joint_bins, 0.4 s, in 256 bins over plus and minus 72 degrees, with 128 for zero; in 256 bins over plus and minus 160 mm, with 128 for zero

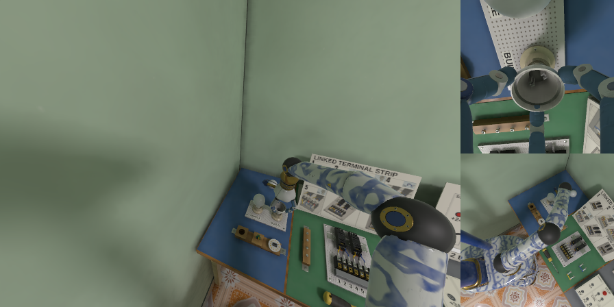R joints -4 46 46 86 144 -63 -100, 496 291 87, 0 0 -100, 92 -38 0, 50, tips 0 -33 146, 29 16 146, -28 16 146. Torso joints 483. Base. Camera 8 205 723, 63 50 -59, 62 -78 0

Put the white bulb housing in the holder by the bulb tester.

127 127 125 128 131 129 207 62 128 128 128 128 128 128 128 128 128 128 128 128 128
